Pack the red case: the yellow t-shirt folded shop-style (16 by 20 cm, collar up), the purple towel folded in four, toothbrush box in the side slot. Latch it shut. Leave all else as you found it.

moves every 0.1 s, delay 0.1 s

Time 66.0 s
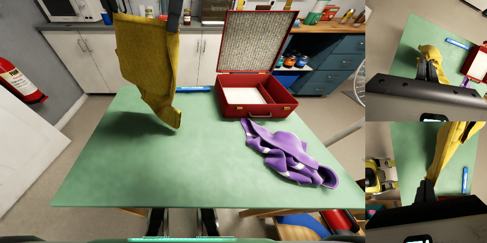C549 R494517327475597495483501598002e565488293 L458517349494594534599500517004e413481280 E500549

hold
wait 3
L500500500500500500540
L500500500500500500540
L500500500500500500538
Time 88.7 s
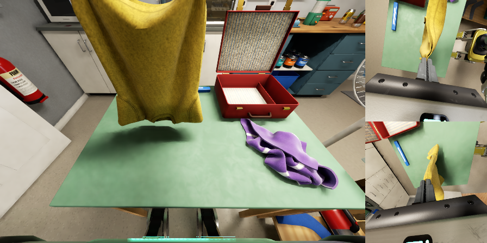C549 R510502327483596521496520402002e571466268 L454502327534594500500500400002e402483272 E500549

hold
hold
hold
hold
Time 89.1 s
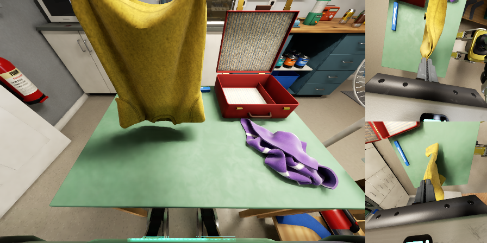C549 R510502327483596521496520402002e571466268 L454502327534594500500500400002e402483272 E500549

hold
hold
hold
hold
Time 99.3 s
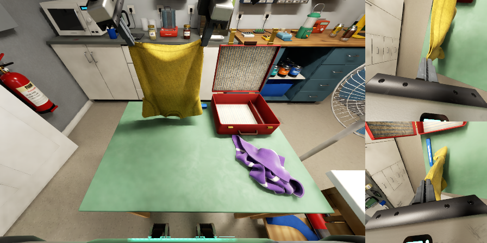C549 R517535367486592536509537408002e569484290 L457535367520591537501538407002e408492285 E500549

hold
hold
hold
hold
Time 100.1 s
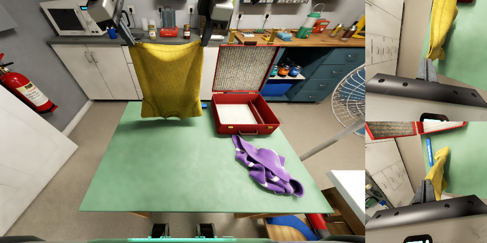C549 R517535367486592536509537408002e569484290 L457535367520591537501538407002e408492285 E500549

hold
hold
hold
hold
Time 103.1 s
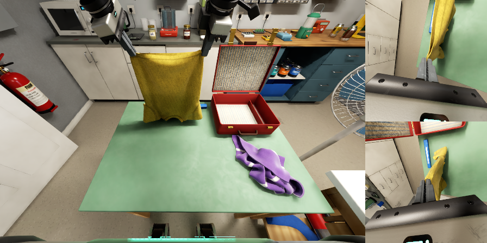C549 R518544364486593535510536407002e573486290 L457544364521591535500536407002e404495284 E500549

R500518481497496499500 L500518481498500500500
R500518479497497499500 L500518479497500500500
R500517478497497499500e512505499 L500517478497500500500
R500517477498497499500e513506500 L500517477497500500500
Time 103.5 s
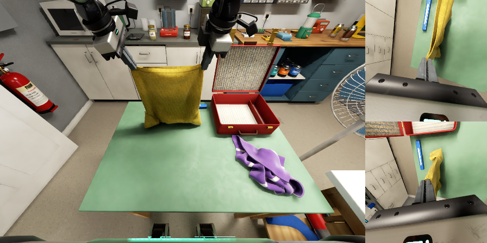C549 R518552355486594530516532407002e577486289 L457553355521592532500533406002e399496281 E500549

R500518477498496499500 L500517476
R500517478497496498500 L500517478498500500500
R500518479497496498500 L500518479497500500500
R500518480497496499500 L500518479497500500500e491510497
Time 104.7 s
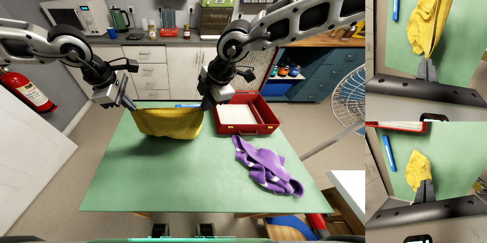C549 R518576327486598516533520408002e583489289 L457576327521596521500521402002e388506275 E500549

R500518479497496499500 L500518480497500500500e493511497
R500517480497496499500 L500517480497500500500e493515498
R500518480497496499500 L500517480497500500500
R500518480497496499500 L500518480497500500500
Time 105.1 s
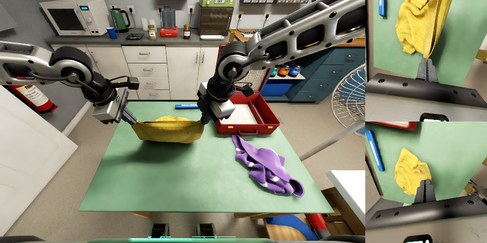C549 R518584318487599511539515409002e582491290 L457584318521596516500517401002e385511274 E500549

R500518480498495499500e500508505 L500519480497500500500
R500518481498495500500e504514507 L500519480e495513498
R500519481498496500500e506518508 L500518481498500500500e494516497
R500519481498496500500e505520509 L500518481497500500500
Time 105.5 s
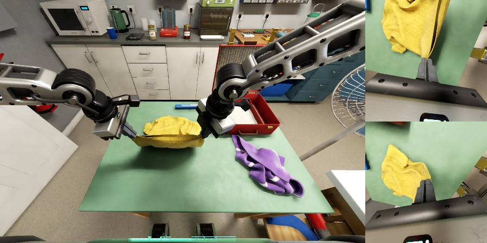C549 R518592309487599506545512412002e583496293 L457592309521597513500514401002e383517273 E500549

R500519481498496499500e505521509 L500519481497500500500
R500518481497496499500e505522508 L500519481498500500500e496515498
R500519481497495500500e505523507 L500519481498500500500e494519497
R500519481498495500500e505524507 L500518481498500500500
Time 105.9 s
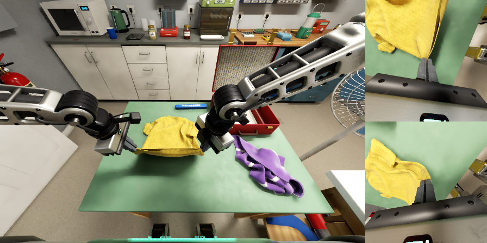C549 R518600301488599502551508414002e585506297 L457600301521597510500510400002e381523272 E500549

R500519481498496499500e504526507 L500519481498500500500
R500519482498496499500e503527506 L500519481497500500500e497515498
R500519481498495500500e504529504 L500519482e497518496
R500519481498495500500e505529503 L500519482498500500500
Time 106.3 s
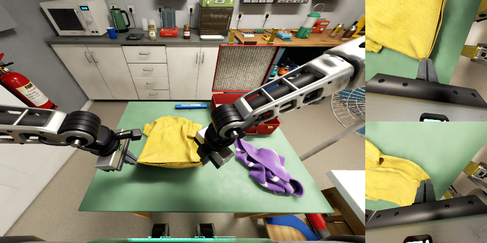C549 R518609293488599498557505418002e586518299 L457609293521598506500506400002e381529271 E500549

R501519482498495500500e503529502 L500519482498500500500
R500519482498495500500e502528502 L500519482498500500500e498515497
R500520482498495500500e501529500 L500520482498500500500e499519496
R500520482498495500500e502531499 L499520482498500500500e500516496
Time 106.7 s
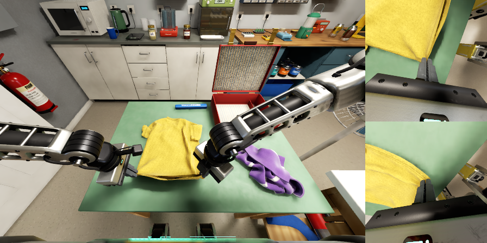C549 R518618284489599494563503422002e587531300 L457618285521598503500504400002e380536270 E500549

R500519482498494500500e501530497 L500519482498500500500
R500518484499495500500e502530495 L500518483498500500500
R501517486499496500500e502527494 L500516486498500500500e500513497
R501513489499497500500e502520495 L500512490e500512495
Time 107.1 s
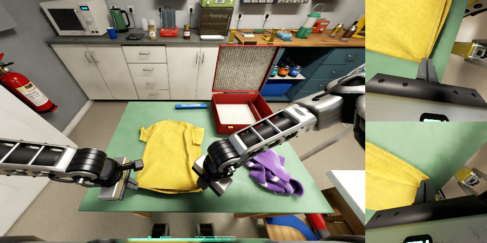C549 R518626277489599491569501427002e588544298 L457626277521598501499501400002e380542270 E500549

R500508492499497500500e501515496 L500509492e499510494
R500504496 L500505496
R500502499
hold
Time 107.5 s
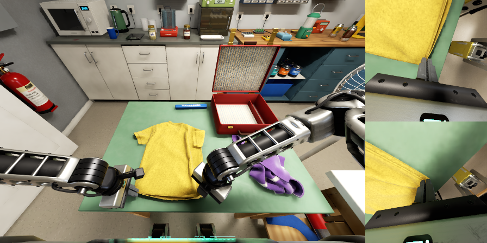C549 R519629274490599490571500430002e589548297 L457629274521598500500500400002e380545268 E500549

hold
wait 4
R501500500
R502501499501501499500 L500501499
R503501499 L500502499501500500500
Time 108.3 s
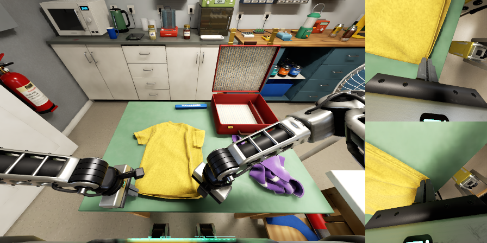C549 R519629274490599491571500429002e589548297 L457629274521598500500500400002e380545268 E500549

R503501498501501500500e506508494 L499502499
R504502498502502500500e509511492 L499502498502500500500
R505502498502502500500e508510492
R504502498502502500500e508508493 L499502499501500500500
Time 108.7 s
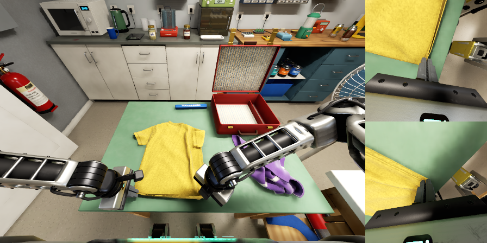C549 R520630274490599493569502428002e591551295 L456630274521598503500503400002e380545267 E500549

R504502499502502500500e506508493 L499502499501500500500
R503501499e506508493 L500502498501499500500
R503501499501501500500e505506494 L500502499501499500500
R502501499e502504496
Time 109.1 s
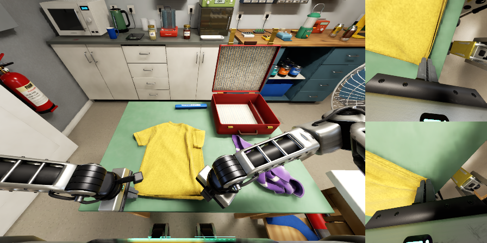C549 R522631273490599496567504426002e595555291 L456631273521598505500505400002e380546266 E500549

hold
hold
R500501500500500499526 L500500500500501500526
hold
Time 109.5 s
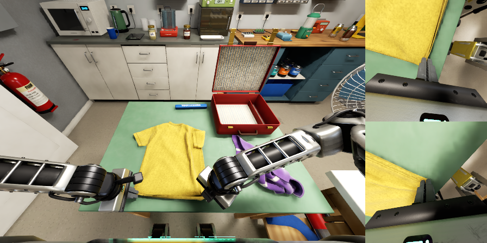C549 R522631273490599496567504426008e595555291 L456631273521598505500505400005e380546266 E500549

hold
hold
hold
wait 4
R500496499499499500500 L500498500498499501500
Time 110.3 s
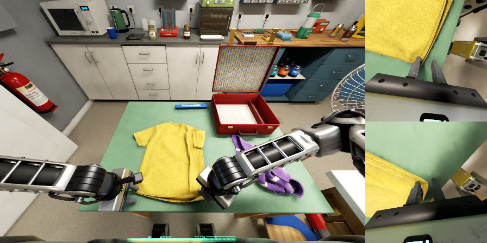C549 R522631273491599496567503426028e594555291 L456631273521598505500505400028e380546266 E500549

R501492499498499500500 L499495500495498503500
R502488499497498500500 L498491500492497504500
R502485498497497499500 L498489500490496505500
R502482498496497499500 L498488500489495506500
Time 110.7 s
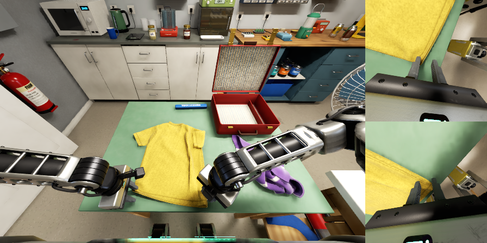C549 R523627272491599492569501427028e595553291 L456628273517599496503496400028e381545269 E500549

R502481500496496499500 L499487501488494507500
R504482504499493499500 L501487503492491506500
R505482509502491499500 L504488506496487505500
R507482515503489499500 L508489508499485505500
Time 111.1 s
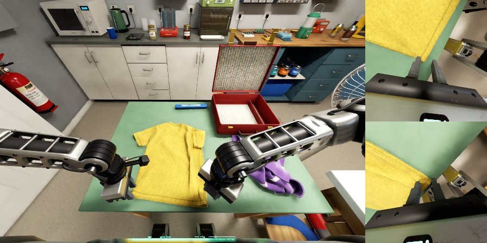C549 R524618274494599489576498435028e597546293 L456622275509598484519483403028e384542276 E500549

R508481521503489499500e504477502 L511490509499485506500e513496518
R508482526504489498500 L514490510499485506500
R508483530504489498500 L516491511499485505500
R508485531503489499500 L517492509499485505500
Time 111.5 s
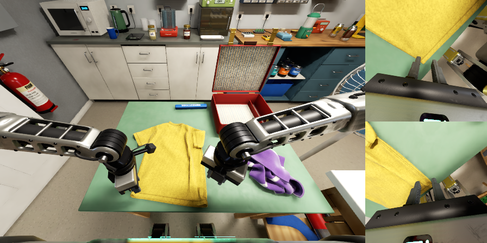C549 R527610283497600494585499447028e598539293 L461618278504599484540484410028e389541282 E500549

R507487531503489499500 L517492508499485505500
R505491530504489499500 L518493506499485505500
R503494529504489499500 L517494504499485505500
R501497526503491499500 L516496502500485504500
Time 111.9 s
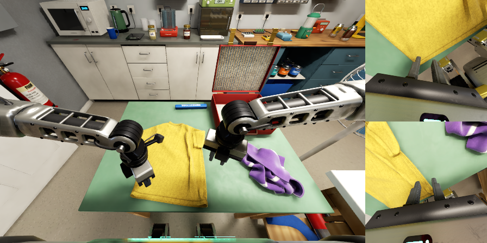C549 R530605298499600499593500464028e600532292 L470614282500599483563487424028e400542291 E500549

R500499524503492499500e495494504 L516497501502485502500
R500500523503493499500 L516496500502485501500
R499501522503494500500 L516496500502485501500
R499501522503494500500 L516497500502484502500
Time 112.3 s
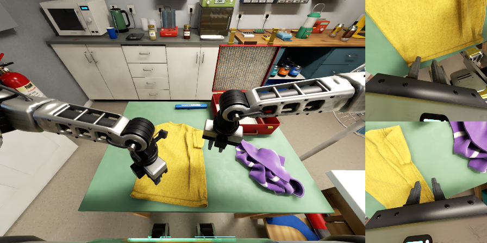C549 R530605307500600502596500474028e599531293 L476612282501599485578490438028e404543294 E500549

R499500522503494500500 L517497500502484502500
R498500523503494500500 L517497500502485502500
R497501523503494499500 L517498500502485502500e518500509
R497502522503494499500 L517498500502484501500
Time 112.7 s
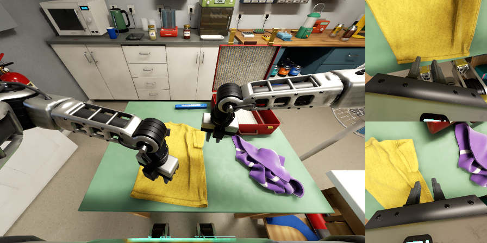C549 R529605319501600507599501484028e596531295 L484611282501599489592495461028e414544299 E500549

R497502521503494500500 L517498499502484501500
R495502521502494500500 L518498498502484502500
R495503521502494500500 L518498498502485502500
R495503519503494500500 L517499498502486501500
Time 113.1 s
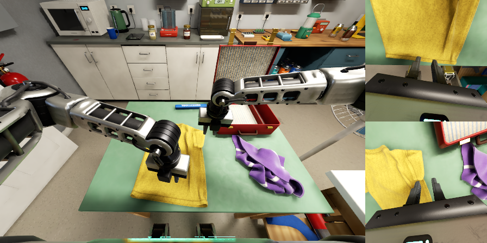C549 R527606328500599510600501493028e592532297 L492610281500600492599498484028e422546302 E500549

R495503516503495499500 L515500498502487501500
R495502513502496499500 L511500498502490501500
R496502509501497500500 L508500499501494501500
R498501505 L505500500500497501500
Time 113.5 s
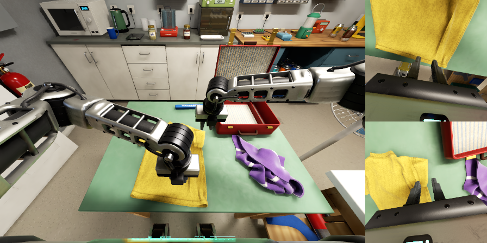C549 R525607334500599513600500500028e589532299 L497610281500600495600500499028e429548303 E500549

L502500500500499500500
hold
hold
R498501499500500500508 L503501498500500500506
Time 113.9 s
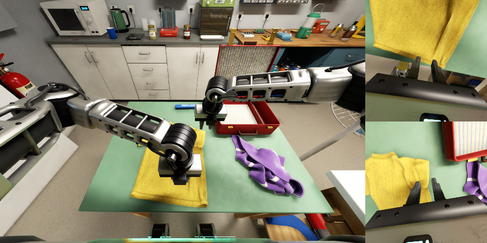C549 R525608334500599513600500500028e589533299 L498610281500600495600500500028e429548303 E500549

R495503498499499499500 L507503495500500501500
R492506498 L511506493501501501500
R490508498499499498500 L514507492501501501500
R488510497498499498500e486502506 L516509491501501502500
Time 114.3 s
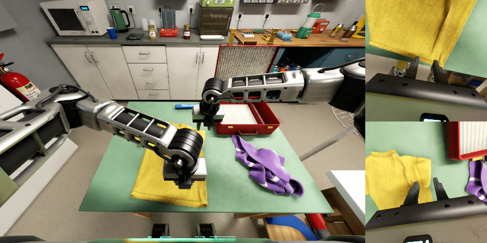C549 R522610334501599512600498502036e585534301 L502612278498600496600502500034e436550304 E500549

R488512496498499498500 L517511490502501502500
R489513496498499498500 L516513490502501501500
R491515497498499498500 L515513490501501501500
R492516497498499498500 L515514491501501501500
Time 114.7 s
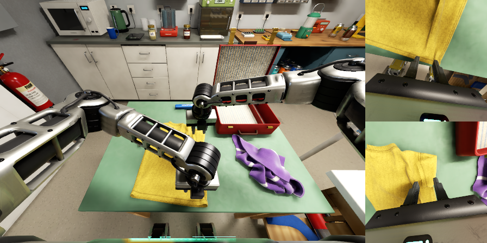C549 R517615332504600509600495503036e578536303 L510617273496600498600504498034e446554303 E500549

R493517497498499498500 L514515492502502502500
R494517498498499499500 L513515493
R495518498499499499500 L512515493501500501500
R496518498 L511516494
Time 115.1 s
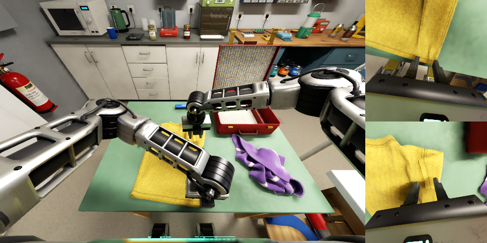C549 R515622331506600506600493504036e574540304 L515623271493600500600507497034e453557302 E500549

R497518499 L509515494
R499515500 L507512496
R499510499 L504509498
R499505499 L502505498
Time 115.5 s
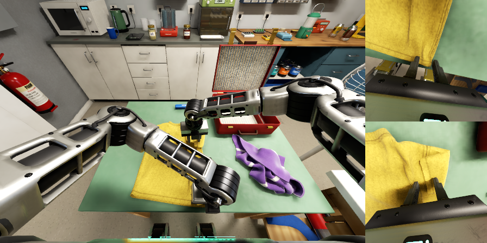C549 R513630330507600506600493505036e571545304 L518630268493600500600507497034e458561299 E500549

R500502500
hold
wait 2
L500501501
L500503501500501500500
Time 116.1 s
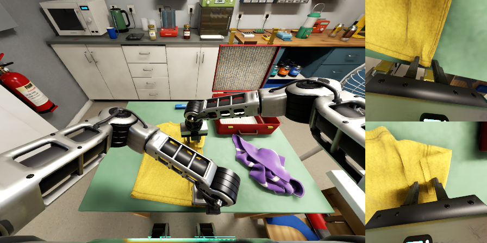C549 R513630330507600506600493505036e571545304 L519630268493600500600507497034e459561299 E500549

L500504500
L500504500
L500504500
L500504501
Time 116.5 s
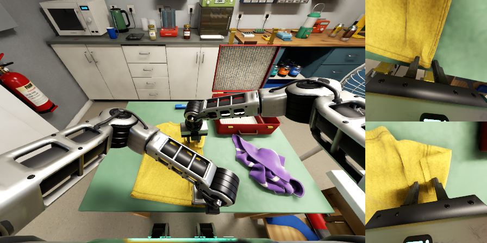C549 R513630330507600506600493505036e571545304 L519632268493600500600507496034e459562298 E500549

L500500500
hold
hold
hold
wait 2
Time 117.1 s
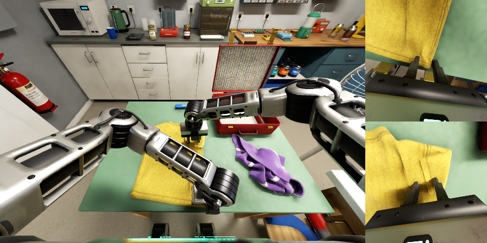C549 R513630330507600506600493505036e571545304 L519632268493600500600507496034e459562298 E500549

L500500500500500500492
hold
hold
L500501500500500500492
L500502500
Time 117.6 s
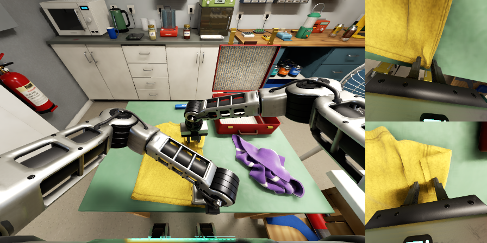C549 R513630330507600506600493505036e571545304 L519632268493600500600507496026e459562298 E500549

L500503500500500500492
hold
L500503500500500500496
hold
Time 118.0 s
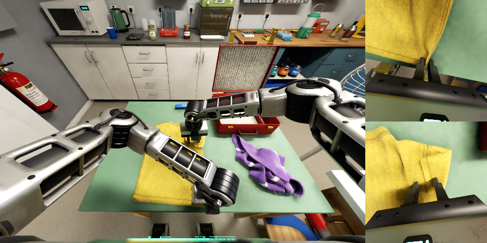C549 R514630331507600507600493505036e571545304 L519632268493600500600507496005e459562298 E500549

L500503500500500500497
hold
hold
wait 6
R502501500
